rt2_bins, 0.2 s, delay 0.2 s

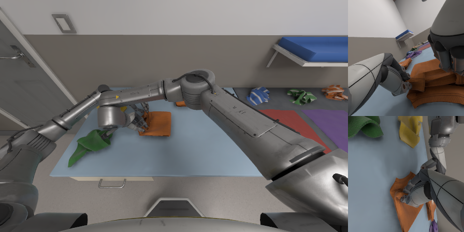R 511 176 812, 0 -54 -84, 93 32 -20, 0, tips 17 44 135, 22 59 135, 8 57 136, -11 51 131. L 654 178 812, 0 -54 -84, -31 80 -52, 0, tips 16 -36 134, 25 -52 135, 7 -53 137, -11 -52 131. Base. Head 0 48. Camera 135 3 1342, 67 0 -75, 0 -100 0

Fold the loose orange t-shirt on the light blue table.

0 128 121 135 128 128 128 255 128 128 128 128 128 128 128 128 128 128 128 128 128 121 134 128 128 128 255 128 128 128 128 128 128 128 128 128 128 128 128 128 128 128 128 128
